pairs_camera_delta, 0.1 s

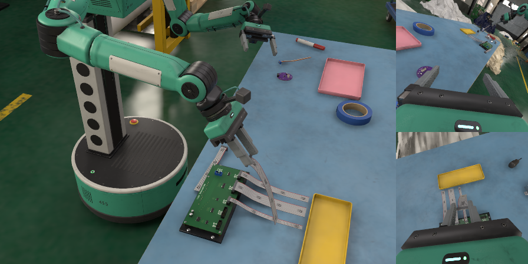R 117 53 966, 57 77 28, -42 56 -71, 29. L 236 -310 1592, 10 84 -54, -95 -9 -30, 110. Camera 841, 0 -79 -62

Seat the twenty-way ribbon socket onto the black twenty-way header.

R: position x=-18 y=+46 z=+7 rotation rx=-0.5 ry=-1.9 rz=-1.7 grip=-10 | L: position x=+0 y=+0 z=+0 rotation rx=-0.1 ry=+0.0 rz=+0.0
